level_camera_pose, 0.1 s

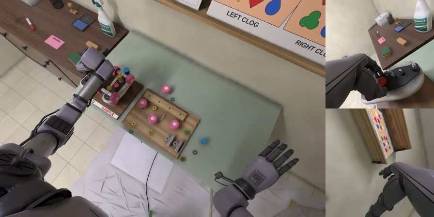R 369 570 44, 82 44 37, 18 -80 57, 96, tips 15 -12 123, 26 105 124, 5 106 125, -16 106 122, -40 102 103. L -370 731 495, 0 100 0, 86 0 -50, 32, tips 15 -23 124, 23 -71 126, 5 -70 126, -11 -40 66, -27 -37 59. Base. Head 33 69. Camera 869, 0 93 36, 100 0 0
R592642261582544537518420557096t500500500i500500500m500500500r500500500l500500500 L407683374500600500586500450032t500500500i500500500m500500500r500500500l500500500 B500500500 E500500

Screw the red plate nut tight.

L407683374500600500586500449026t500496501i499505500m500505500 E499500
